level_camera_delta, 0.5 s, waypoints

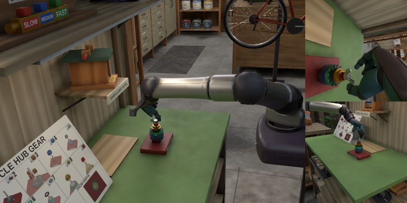R -34 630 1271, 39 87 32, -62 -1 79, 23, tips 15 20 124, 15 74 125, 7 44 74, -10 40 66, -22 39 59. Base. Camera 770, -3 40 91, 100 7 0

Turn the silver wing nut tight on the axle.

R502488500475467523501t500500500i500500500m500500500r500500500l500500500 B500499500
